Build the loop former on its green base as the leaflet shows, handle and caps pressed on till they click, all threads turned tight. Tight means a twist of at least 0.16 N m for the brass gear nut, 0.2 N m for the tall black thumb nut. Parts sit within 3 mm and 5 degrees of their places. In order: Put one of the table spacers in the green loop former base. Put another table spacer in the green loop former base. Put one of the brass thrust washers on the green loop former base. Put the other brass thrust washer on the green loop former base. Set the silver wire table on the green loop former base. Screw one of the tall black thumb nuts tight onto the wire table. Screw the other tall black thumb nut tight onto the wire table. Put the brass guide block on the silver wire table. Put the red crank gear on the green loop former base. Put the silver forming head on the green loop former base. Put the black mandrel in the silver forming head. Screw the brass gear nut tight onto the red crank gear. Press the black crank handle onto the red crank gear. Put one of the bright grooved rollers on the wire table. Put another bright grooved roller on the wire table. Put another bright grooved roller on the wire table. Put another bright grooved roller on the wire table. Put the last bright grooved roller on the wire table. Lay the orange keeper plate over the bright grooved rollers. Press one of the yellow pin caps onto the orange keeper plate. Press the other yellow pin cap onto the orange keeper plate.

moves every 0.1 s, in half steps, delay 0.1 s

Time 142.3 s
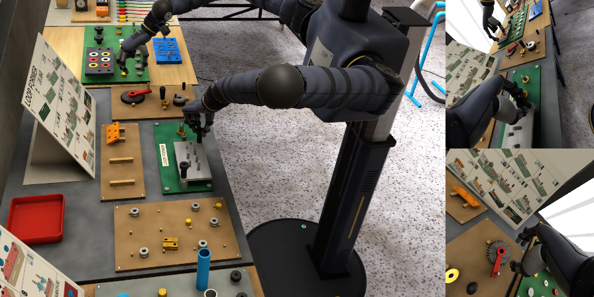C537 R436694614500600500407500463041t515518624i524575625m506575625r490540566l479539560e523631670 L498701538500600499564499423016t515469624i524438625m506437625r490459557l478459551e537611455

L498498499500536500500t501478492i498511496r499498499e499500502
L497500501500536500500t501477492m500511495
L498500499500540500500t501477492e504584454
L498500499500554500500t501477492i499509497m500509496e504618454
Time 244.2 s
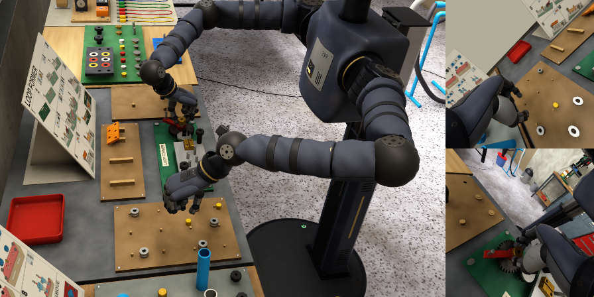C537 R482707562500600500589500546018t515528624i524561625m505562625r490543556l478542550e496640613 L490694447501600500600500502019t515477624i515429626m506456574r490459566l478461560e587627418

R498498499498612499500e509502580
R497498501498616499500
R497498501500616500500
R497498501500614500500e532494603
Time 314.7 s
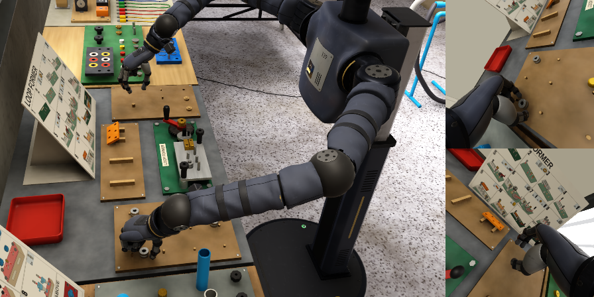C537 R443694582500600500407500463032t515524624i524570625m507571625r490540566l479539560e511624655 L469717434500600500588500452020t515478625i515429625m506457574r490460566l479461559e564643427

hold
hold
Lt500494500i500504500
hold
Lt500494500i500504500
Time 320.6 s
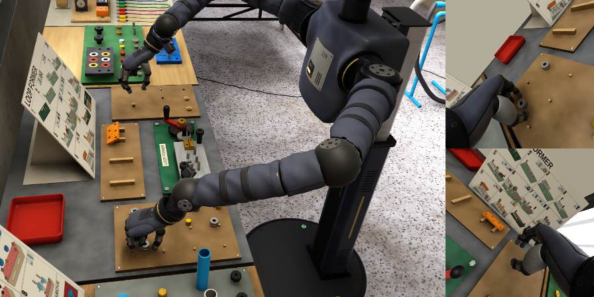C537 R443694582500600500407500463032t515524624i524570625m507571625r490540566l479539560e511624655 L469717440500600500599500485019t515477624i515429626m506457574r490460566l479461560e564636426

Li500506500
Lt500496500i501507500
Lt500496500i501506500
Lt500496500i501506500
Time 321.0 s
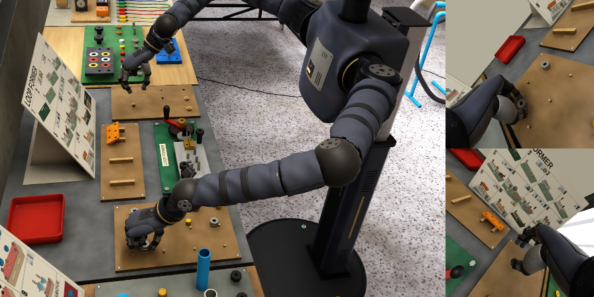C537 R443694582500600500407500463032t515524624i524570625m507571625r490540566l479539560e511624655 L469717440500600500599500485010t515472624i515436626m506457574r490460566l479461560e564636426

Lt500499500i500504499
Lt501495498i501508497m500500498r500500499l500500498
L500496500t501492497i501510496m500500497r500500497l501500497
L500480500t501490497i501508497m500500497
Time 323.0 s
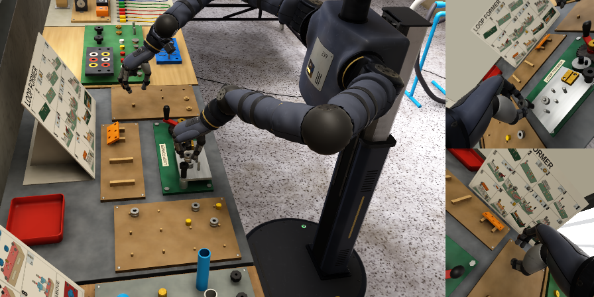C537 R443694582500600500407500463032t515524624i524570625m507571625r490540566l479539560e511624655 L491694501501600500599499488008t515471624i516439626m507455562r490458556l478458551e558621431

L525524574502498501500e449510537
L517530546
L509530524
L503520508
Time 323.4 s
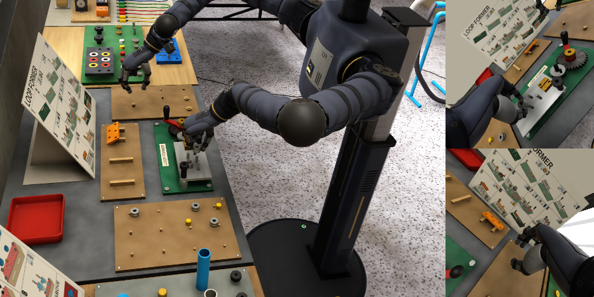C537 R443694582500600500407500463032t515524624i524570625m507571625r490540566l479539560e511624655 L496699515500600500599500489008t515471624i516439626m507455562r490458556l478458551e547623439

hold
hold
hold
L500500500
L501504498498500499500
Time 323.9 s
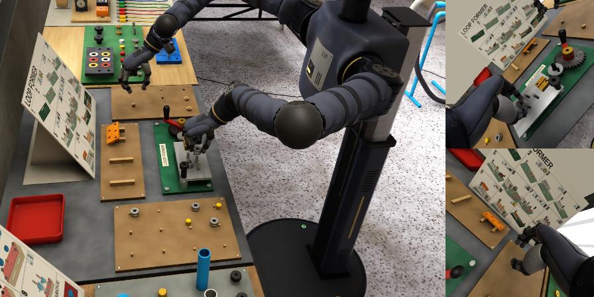C537 R443694582500600500407500463032t515524624i524570625m507571625r490540566l479539560e511624655 L496700515500600500599500489008t515471624i516439626m507455562r490458556l478458551e546625440

L501506498
L502508501
L502506501
L500506500t502491498i500509498r500499499
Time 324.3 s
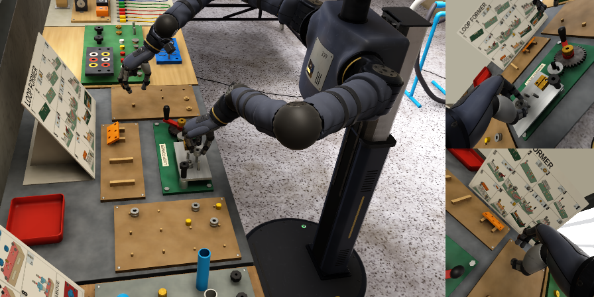C537 R443694582500600500407500463032t515524624i524570625m507571625r490540566l479539560e511624655 L496702515500600500599499489008t515471624i516439626m507455562r490458556l478458551e546625440

L500506500
L500508500
L500506500
L500506500
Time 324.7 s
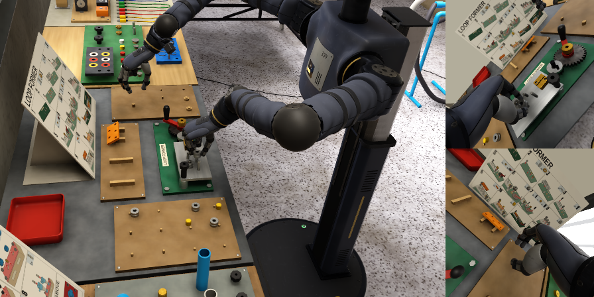C537 R443694582500600500407500463032t515524624i524570625m507571625r490540566l479539560e511624655 L496703515501600500599499489008t516470624i515439626m507455562r490457556l478458551e545626440

L500510500
L500516500
L502518501
L502516501
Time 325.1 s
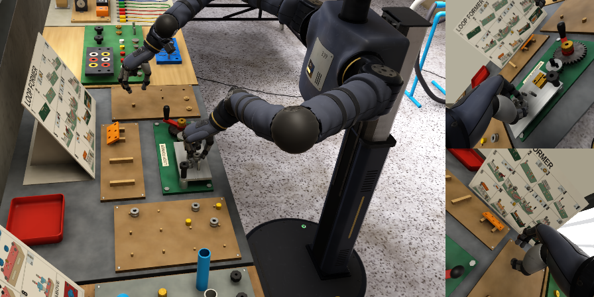C537 R443694582500600500407500463032t515524624i524570625m507571625r490540566l479539560e511624655 L496706515501600500599499489008t516470624i515439626m507455562r490457556l478458551e545628440

L500512500
L500508500
hold
hold
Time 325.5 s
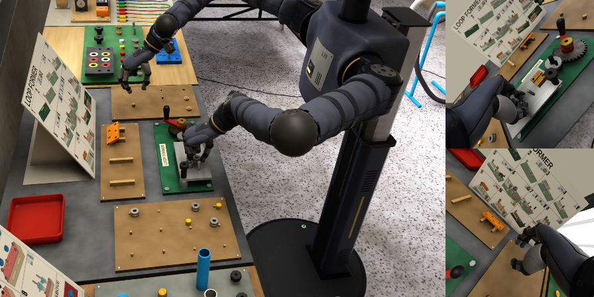C537 R443694582500600500407500463032t515524624i524570625m507571625r490540566l479539560e511624655 L496708515500600500599500489008t516470624i515439626m507455562r490457556l478458551e545630440

Lt500493499i501507498
Lt500498499i500503499
Lt500501500i500499500
Lt500502500i499498500
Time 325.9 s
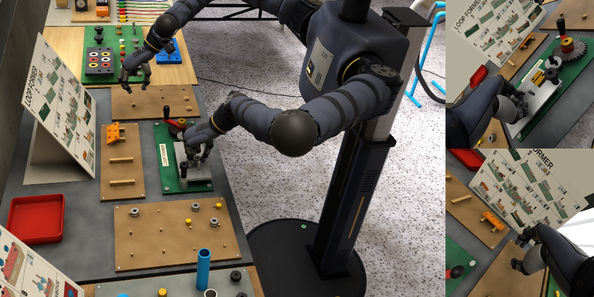C537 R443694582500600500407500463032t515524624i524570625m507571625r490540566l479539560e511624655 L496708515500600500599500489010t516472624i515438626m507455562r490457556l478458551e545630440

Lt500503500i499496500
Lt500504500i499495500
Lt500504500i500491499m500501505r500502504l500502504
Lt500501500m500501504l500501503
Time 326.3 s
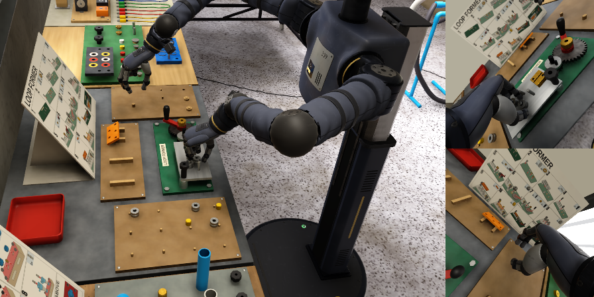C537 R443694582500600500407500463032t515524624i524570625m507571625r490540566l479539560e511624655 L496708515500600500599500489015t515475625i515435626m507455562r490457556l478458551e545630440

Lm500501508r500502507l501502506
Lm499501507l500500503
Lm499500506r500500504l500500503
Li500501500m500500502r500500502l500500502
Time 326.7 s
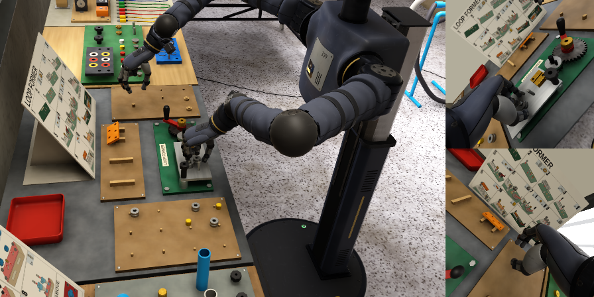C537 R443694582500600500407500463032t515524624i524570625m507571625r490540566l479539560e511624655 L496708515501600500599499489018t516475624i515428625m506457572r490460563l478460557e545630440

L500496500i500502500m500499502r500500502
L501476498i500503500r500500502e502478501
L501456494500496500500i500503500l500500501e509466495
L503442473502480501500i500503500e521464487
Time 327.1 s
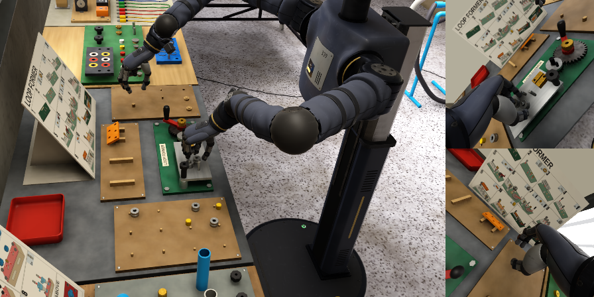C537 R443693582500600500407500463032t515524624i524570625m507571625r490540566l479539560e511624655 L496705515501600500599499489017t516475625i515429625m506456574r490459565l478460558e545628440

L504444450500462500500
L505456428500448500500l501501501
L504478415500438500500
L504492408500434500500e526496481
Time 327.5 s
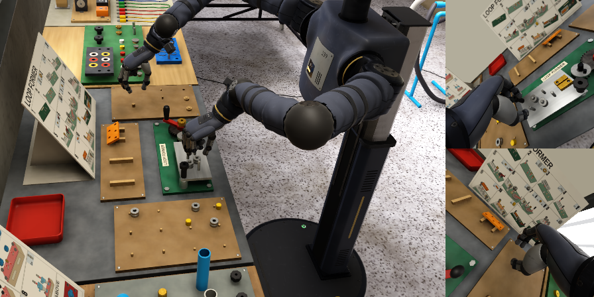C537 R443693582500600500407500463032t515524624i524570625m507571625r490540566l479539560e511624655 L497695503500600500598500519016t516475625i515431625m506456574r490459566l479461560e550622436

L504502408498432499500e520496485
L506516411498434499500
L505532417498438499500
L504550434498450499500
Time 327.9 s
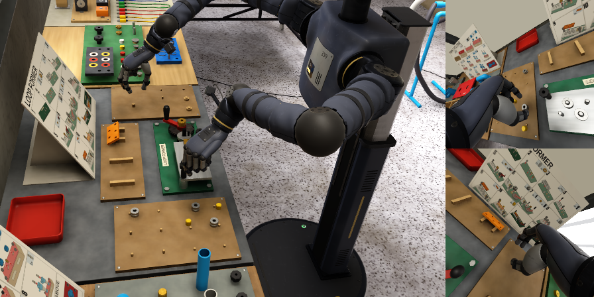C537 R443694582500600500407500463032t515524624i524570625m507571625r490540566l479539560e511624655 L498696484500600500578500563016t516475625i515431625m506456574r490459566l479461560e555623433

L502562455498466499500
L501558477500482500500e489524506
L502546490500492500500e491518505
L501524498
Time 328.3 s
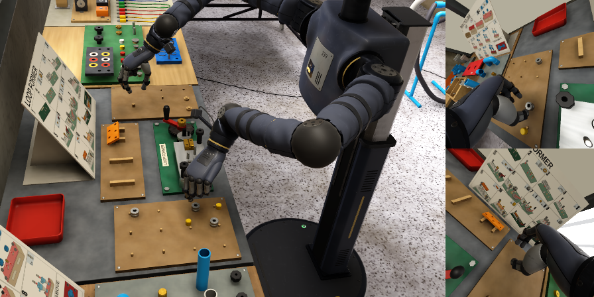C537 R443693582500600500407500463032t515524624i524570625m507571625r490540566l479539560e511624655 L498708476500600500562499578016t516475625i515431625m506456574r490459566l479461560e555629432

L503510499
hold
L500500500
L500502500t500502500i500498500
L500510500
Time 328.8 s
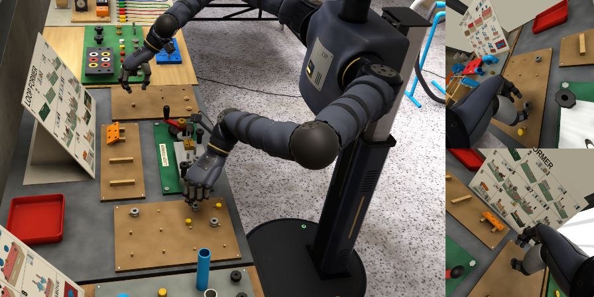C537 R443693582500600500407500463032t515524624i524570625m507571625r490540566l479539560e511624655 L498710475500600500562500579016t516475625i515431625m506456574r490459566l479461560e554631432

L498518499
L498524499
L500526500
L502522501
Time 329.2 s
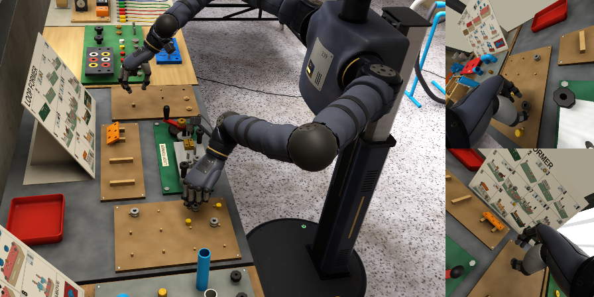C537 R443694582500600500407500463032t515524624i524570625m507571625r490540566l479539560e511624655 L498714475500600500562500579019t515477625i515429625m506456574r490459566l479461560e553633433

L500516500
L500510500
hold
hold
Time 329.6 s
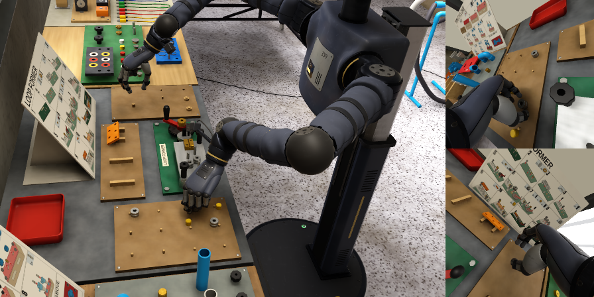C537 R443694582500600500407500463032t515524624i524570625m507571625r490540566l479539560e511624655 L498717475500600500562500578019t515477625i515429625m506456574r490459566l479461560e553635433

hold
Lt500494500i500505500
hold
Lt500494500i500505500
Lt500495500i500505500
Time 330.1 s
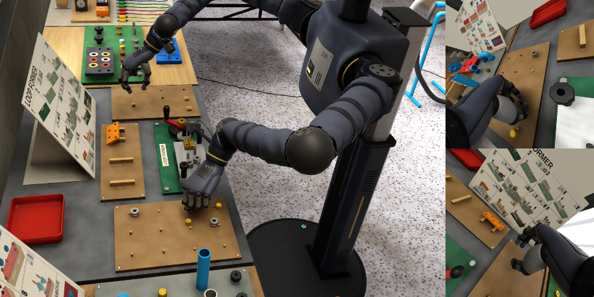C537 R443694582500600500407500463032t515524624i524570625m507571625r490540566l479539560e511624655 L498718475500600500562500578012t515472625i515433625m506456574r490459566l479461560e553635433

Lt499496500i500505500
Lt499496500i500505500
Lt500497499i500503499
Lt501493498i501507498m500500498r500500498l500500498
Lt501491497i501509497m500500497r500500497
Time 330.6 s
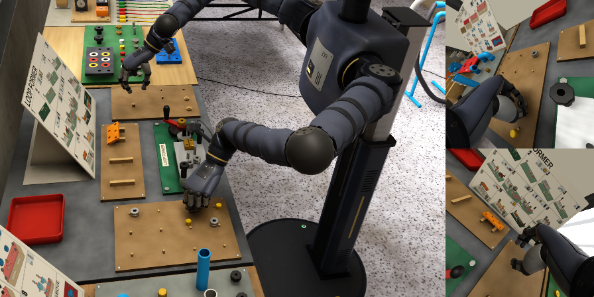C537 R443694582500600500407500463032t515524624i524570625m507571625r490540566l479539560e511624655 L498717475500600500562500578008t515470625i515436626m506456574r490459566l479461560e553635433

Lt501490497i501510497m500500497l501500497
L502488501m500500497r500500497
L502468501m500500497r500500497l501499497
L498442506500502500500m500500497e505468498
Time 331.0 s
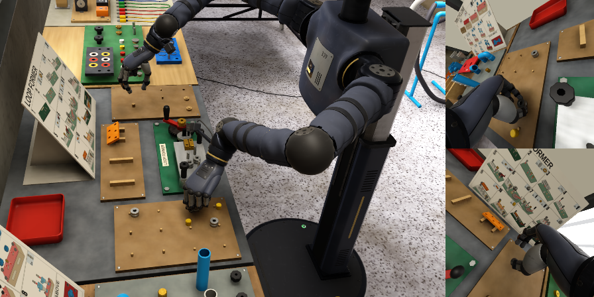C537 R443694582500600500407500463032t515524624i524570625m507571625r490540566l479539560e511624655 L498717475500600500562500578007t515469624i515437625m506456571r490459563l479461557e553635433

L496420514500504500500m500500497r500500497l500500498e504456500
L493412532500510500500m500500497l500500498e498454506
L490420559500518500500m500500497r500500497l500500498e481458520
L484440582500526500500e460468537
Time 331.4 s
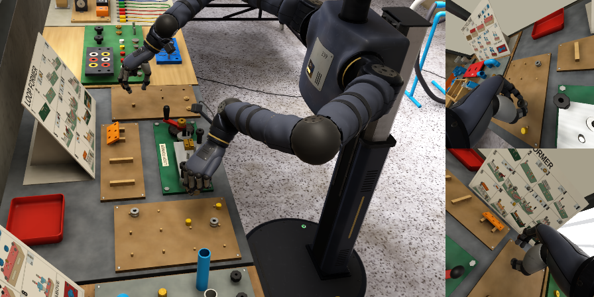C537 R443694582500600500407500463032t515524624i524570625m507571625r490540566l479539560e511624655 L497702479500600500565500576007t515469624i515437625m506456567r491460559l479460554e554627433

L480468598500530500500m500500497r499499498l500499498e450480546
L477490605500532500500e441492555
L478502606501532498500e441500562
L482508599500530500500m500499499r500499499l500499499e447506558
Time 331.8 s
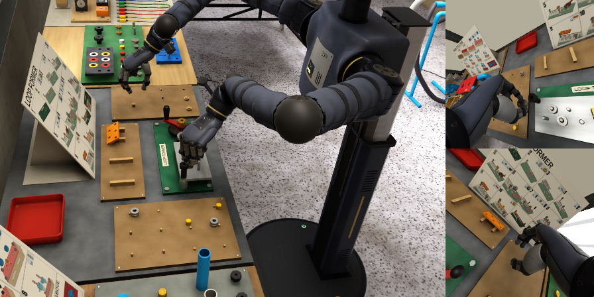C537 R443694582500600500407500463032t515524624i524570625m507571625r490540566l479539560e511624655 L493694498500600500579500561007t515469624i515437625m506455564r490459557l479459552e544622442

L483518584500526500500e456512553
L488526563502518501500e468516539
L493532536502510501500e480516526
L498526514502506501500e492514509
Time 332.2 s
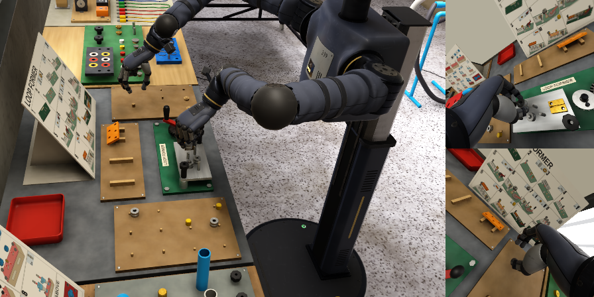C537 R443694582500600500407500463032t515524624i524570625m507571625r490540566l479539560e511624655 L490697516500600500589500545008t515469624i515437625m507455563r490458556l478458551e534624454

L498512504
hold
hold
hold
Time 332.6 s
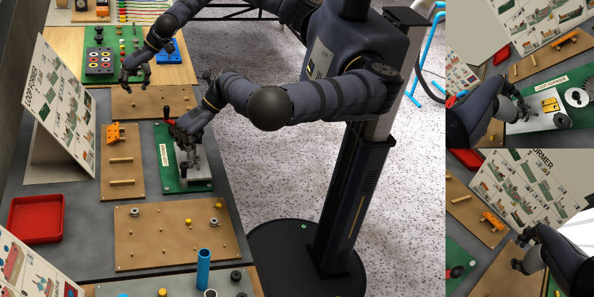C537 R443694582500600500407500463032t515524624i524570625m507571625r490540566l479539560e511624655 L490701518500600500590500543008t515469624i515437625m507455563r490458556l478458551e533626455

L502502501
L504504500
L504506500
L501506498
L500506500
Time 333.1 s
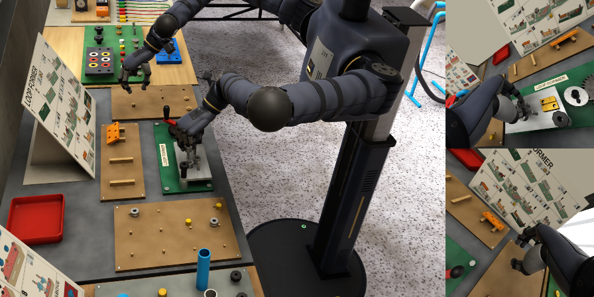C537 R443694582500600500407500463032t515524624i524570625m507571625r490540566l479539560e511624655 L490701518500600500590500543008t515469624i515437625m507455563r490458556l478458551e533626455

L500506500
L500508500
L500508500
L502506501
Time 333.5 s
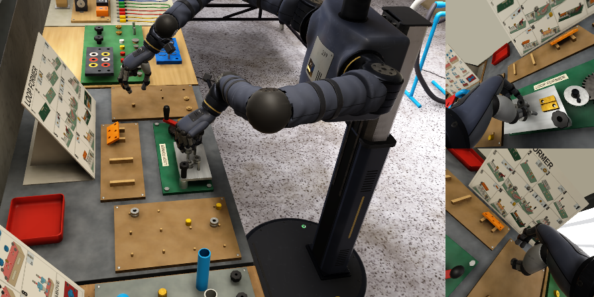C537 R443694582500600500407500463032t515524624i524570625m507571625r490540566l479539560e511623655 L490703518500600500590500543008t515469624i515437625m507455563r490458556l478458551e533627455

L500506500
L500510500
L500516500
L500516500
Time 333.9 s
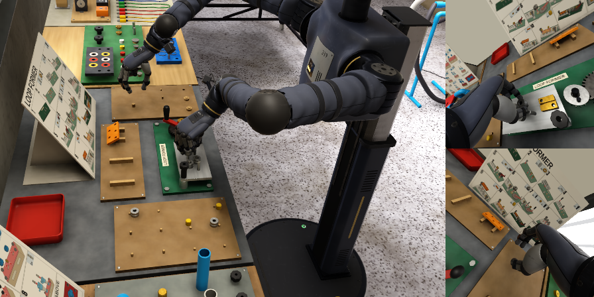C537 R443694582500600500407500463032t515524624i524570625m507571625r490540566l479539560e511623655 L490705518500600500590500543008t515469624i515437625m507455563r490458556l478458551e533629455

L500516500
L502512501
L502508501
L500504500
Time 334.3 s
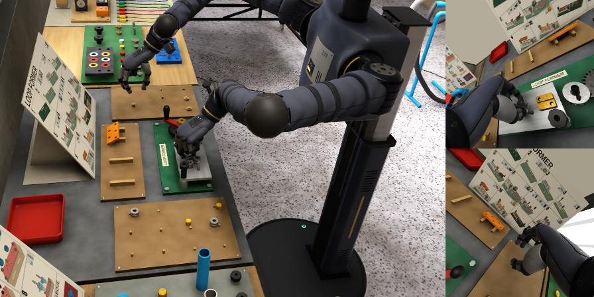C537 R443694582500600500407500463032t515524624i524570625m507571625r490540566l479539560e511623655 L490708518500600500590500543008t515469624i515437625m507455563r490458556l478458551e532631456

hold
hold
hold
Lt501496499i501505499r500499500
Lt499500500i500501500r500500499
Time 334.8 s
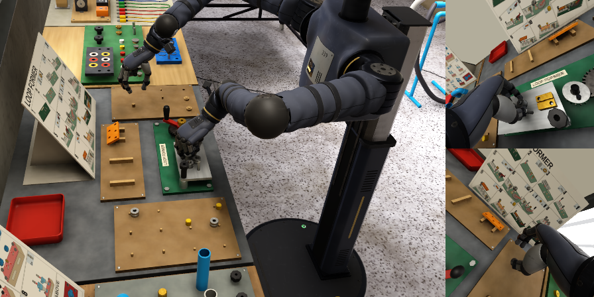C537 R443694582500600500407500463032t515524624i524570625m507571625r490540566l479539560e511624655 L490708518500600501590500543008t514469624i515437625m507455563r490458556l478458551e533631456

Lt500501500i500498500r500501500
Lt501503500i500497500r500501500
Lt501504500i500496500
Lt501504500r500499500
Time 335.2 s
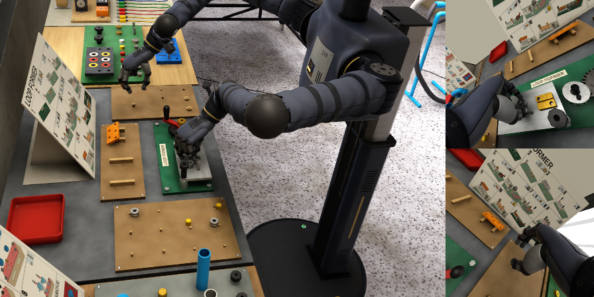C537 R443694582500600500407500463032t515524624i524570625m507571625r490540566l479539560e511624655 L490708518500600500590500543011t514471624i515434626m507455563r490459556l478458551e532631456

Lt501504500i500498500
hold
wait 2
L500500500500498500500
hold
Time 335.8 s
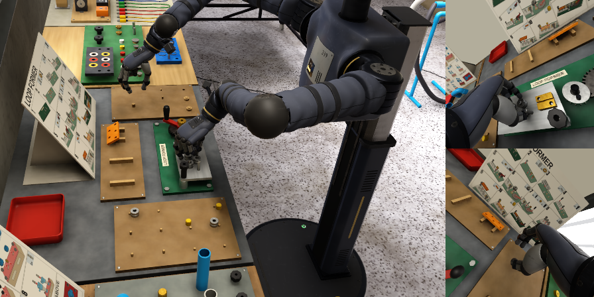C537 R443694582500600500407500463032t515524624i524570625m507571625r490540566l479539560e511624655 L490708518500600500590500543017t514475624i515432626m506455563r490458556l478458551e532631456

L500488500
L501466498
L507446483t501499500e515462485
L518436458498496499500t500499500
